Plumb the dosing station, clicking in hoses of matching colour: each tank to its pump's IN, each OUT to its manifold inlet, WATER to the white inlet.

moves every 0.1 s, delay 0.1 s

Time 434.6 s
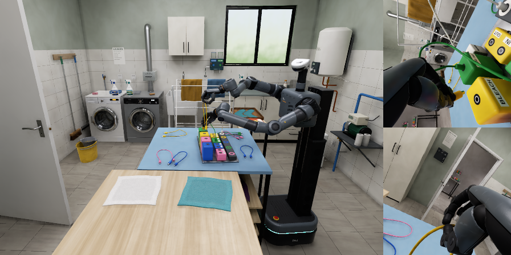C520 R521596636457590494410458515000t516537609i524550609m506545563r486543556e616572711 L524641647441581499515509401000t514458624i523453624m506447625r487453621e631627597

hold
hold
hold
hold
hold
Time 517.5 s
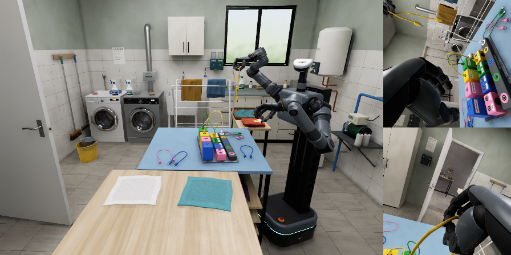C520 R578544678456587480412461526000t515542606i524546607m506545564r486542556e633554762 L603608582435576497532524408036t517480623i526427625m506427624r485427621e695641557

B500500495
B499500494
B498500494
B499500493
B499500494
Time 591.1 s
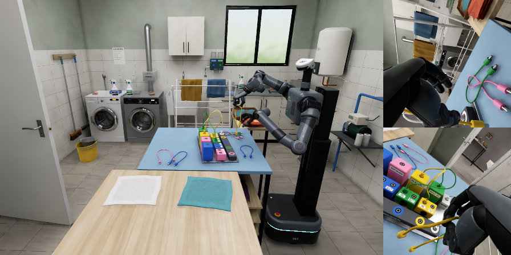C520 R587615676500600500400500507000t515542606i524546607m506545564r486542556e647564760 L602652683436575517502523403045t516484623i526423625m506422625r485422621e674659589

L492521477501523505500
L489520482501520504500
L486516489501516504500t500497500i500503500m500503500r500503500
L483511499500510502500t501494500m500502500
L480508505t500498500i500502500
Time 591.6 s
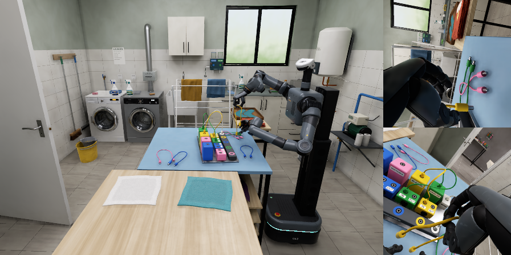C520 R587615676500600500400500507000t515542606i524546607m506545564r486542556e647564760 L597662675442570542465525410042t516483623i526424625m506424625r485423621e678655579

L483504505t500496500i500505500m500505500r500505500
L488501503t500496500i500505500r500506500
L494499502i500505500m500505500
L499500500t500499500i500501500m500501500
Lt501493499i500505499m500502499
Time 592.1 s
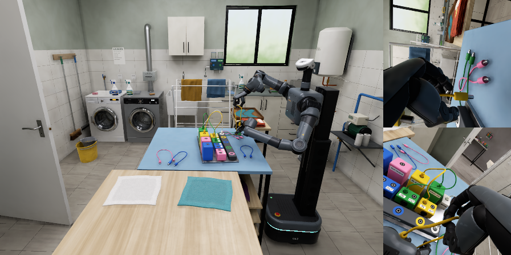C520 R587615676500600500400500507000t515542606i524546607m506545564r486542556e647564760 L590664677443570542463524410031t517477623i526430625m506430625r485430621e671655583

Lt500499500i500501500m500501500
L500499500t500495499i500504499m500502499
Lt501487497i499507498m500505499
Lt500502500i500498500m500500501
Lm500499501
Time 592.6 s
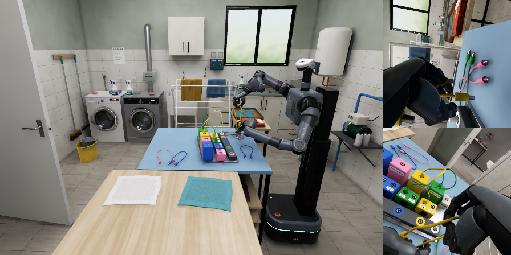C520 R587615676500600500400500507000t515542606i524546607m506545564r486542556e647564760 L590664677442570542464524410016t518467622i525437623m506433623r485431621e671655583

Lt499508502
hold
hold
hold
hold
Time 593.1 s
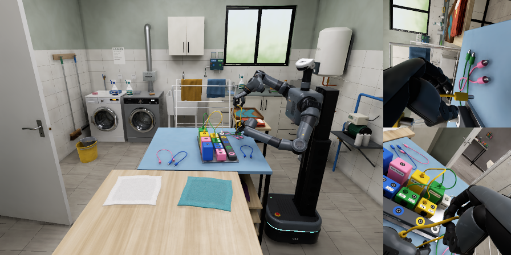C520 R587615676500600500400500507000t515542606i524546607m506545564r486542556e647564760 L590664677442570542464524410028t517475624i526431624m506431625r485431621e671655583

hold
hold
hold
L500501501t500499500m500501500r500501500
L499502502t500496500r500505500
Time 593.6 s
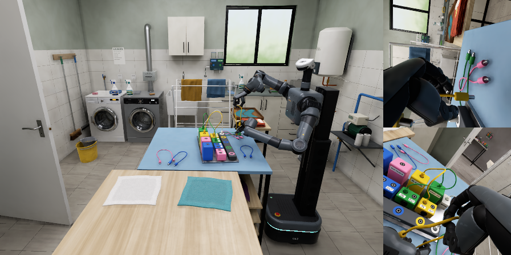C520 R587615676500600500400500507000t515542606i524546607m506545564r486542556e647564760 L590664677442570542464524410028t517475624i526431624m506431625r485431621e671655583

Lt501490498i500504499m500502499
Lt500495500i500504500m500505500r500505500
Lt500497500r501506500
L500500499t499499501i500502501m500504501r501506500
Lt500498500i500503500m500505500r501506500
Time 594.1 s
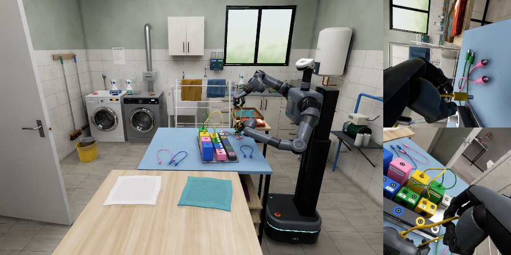C520 R587615676500600500400500507000t515542606i524546607m506545564r486542556e647564760 L590664677442570542464524410017t517469623i525434624m506436625r486438621e671655584

Lt500497500i500504500m500505500r501506500
Lt500496500i500505500m500506500r501506500
Lm500505500r501506499
Lt500496500i500504500m500506500r501506499
Lt500496500i500505500m500506500r501506500
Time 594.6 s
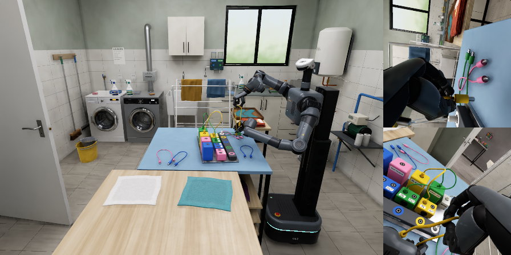C520 R587615676500600500400500507000t515542606i524546607m506545564r486542556e647564760 L590664677442570542464524410006t517464623i525440625m506444625r487448621e671655584

Lt500496500i500505500m500506500
Lt500496500i500505500m500506500
Lt500495500i499506500
Lt500494500i500503500
Lt500493498i500505498m500504498
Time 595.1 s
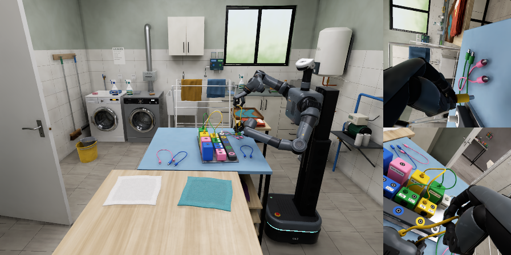C520 R587615676500600500400500507000t515542606i524546607m506545564r486542556e647564760 L590664677442570542464524410000t517462625i524445626m506450626r487453621e671655584

Lt501488496i499508497m500505497
hold
Lm500504498
hold
hold
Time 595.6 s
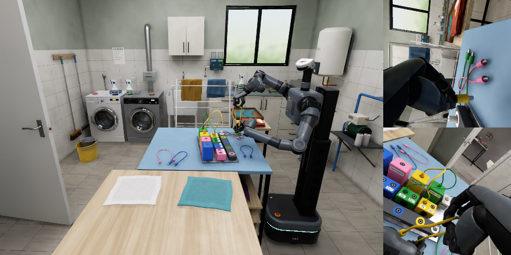C520 R587615676500600500400500507000t515542606i524546607m506545564r486542556e647564760 L590664677442570542464524410000t517462625i524445626m506451625r487453621e671655584

R500499500
R499497499i499488491 L499496501500498500500
R497494499t505511495i499489492 L497492502500496500500
R492492499500500501500t505510495 L493487505499492499500
R487490500500500502500i499490492 L487484508497486499500
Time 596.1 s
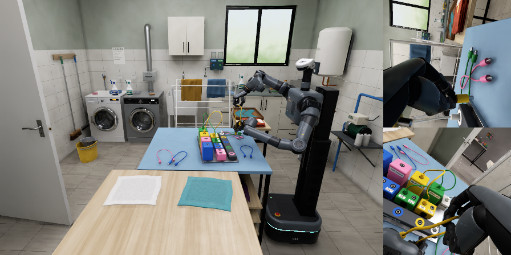C520 R586614675500600500400500507000t514542606i524546607m506545564r486542556e647563760 L589662678441570539468524408000t517462625i524445626m506451625r487453621e671654583

R481492501500500503500 L481483511496481498500
R475495501500500503500 L476484512497478497500
R471499499499500503500 L472487510497480498500
R469502496499500503500t504509496e493504487 L468490507498483498500
R466506491499500503500i499490493 L464494503499488499500
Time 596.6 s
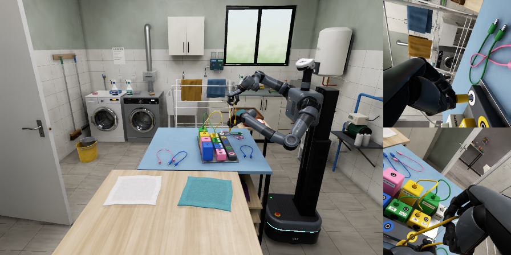C520 R574611675495600499400495507000t514541606i524546608m506545564r486542556e645565756 L576654682434574511503517402000t517462625i524445626m506452625r487453621e659649587

R462507487500500504500 L461496499499493499500
R459507487500500504500 L458498495499496500500
R458505489499500504500 L457499494
R460504493499500504500e491510474 L460500495
R464503496499500504500e493509476 L464501496
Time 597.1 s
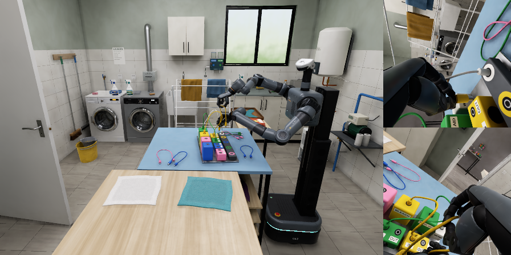C520 R552614668489599499401489507000t514541606i524546608m506545564r486542556e639570743 L553653680434575503513516402000t517462625i524445626m506452625r487453621e647644596

R475502497e495508482 L475502497
R485503499500500502500 L485502498
R494501500500500502500 L494501500
R499500500
hold
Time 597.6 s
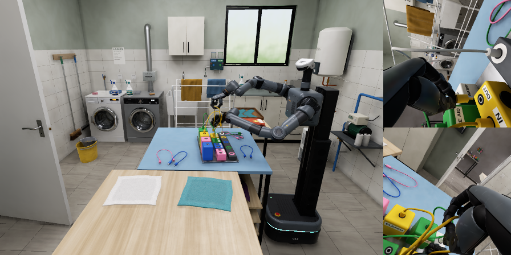C520 R542615667486599498401486506000t514541606i524546608m506545564r486542556e637574735 L543654679434575504513516402000t517462625i524445626m506452625r487453621e642640601

L501500500
hold
hold
L500500499
hold
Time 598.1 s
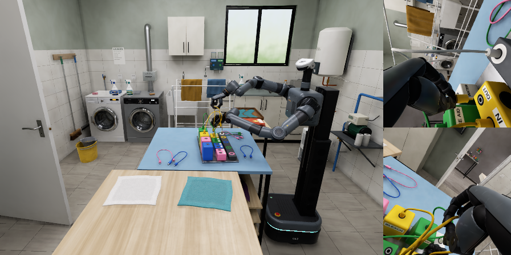C520 R542615667485599498401485507000t514541606i524546608m506545564r486542556e637574735 L543654679434575503513516402000t517462625i524445626m506452625r487453621e642640601

R500499499 L500499499
L500499499
hold
hold
hold
hold
